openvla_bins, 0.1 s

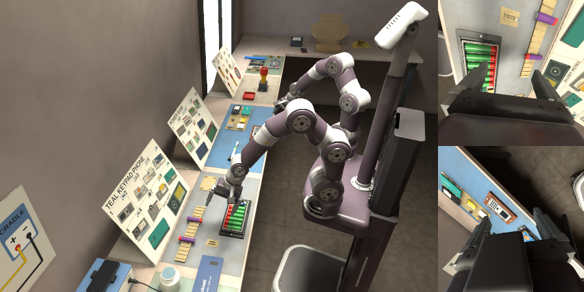R 339 -152 1724, -21 57 79, 55 74 -39, 94. L 6 238 1242, -30 76 57, -93 -37 1, 94. Base. Camera 1795, -2 -83 -56

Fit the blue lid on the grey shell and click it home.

128 128 128 128 128 128 255 126 139 111 124 127 128 255 128 128 128
